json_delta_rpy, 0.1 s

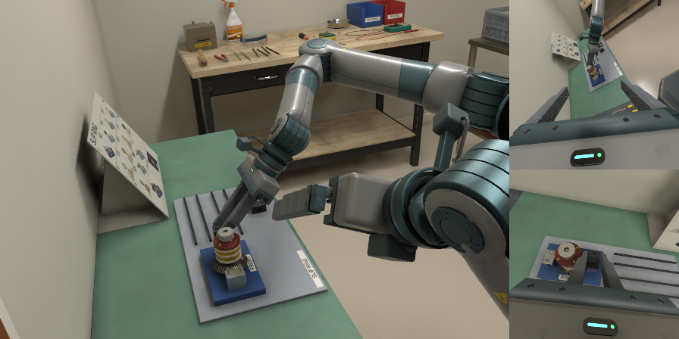R 652 -391 93, 66 -8 -74, -11 -99 0, 32. L 615 22 348, 2 -82 -57, -88 25 -40, 128. Base. Camera 863 439 685, -30 -83 -47, -92 38 -8

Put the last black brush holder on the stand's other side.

{"right": {"position": {"x": -4.8, "y": -4.3, "z": 10.4}}}
